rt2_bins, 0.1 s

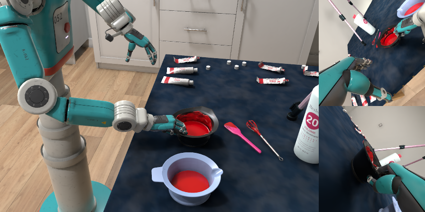R 425 -127 37, 43 13 -90, 79 44 44, 0, tips 13 38 77, 14 45 85, 3 49 83, -8 55 80, -18 61 71. L 300 19 179, 0 0 -100, -100 0 0, 63, tips 10 8 81, 14 -69 82, 3 -70 83, -8 -70 80, -19 -69 68. Camera 511 -790 601, -15 81 -57, 98 19 0

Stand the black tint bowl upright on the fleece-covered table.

0 128 128 127 128 128 128 255 128 128 128 128 128 128 128 128 128 128 128 128 128 128 128 128 128 128 128 128 128 0 128 128 128 128 128 128 128 128 128 128 128 128 128 128 128
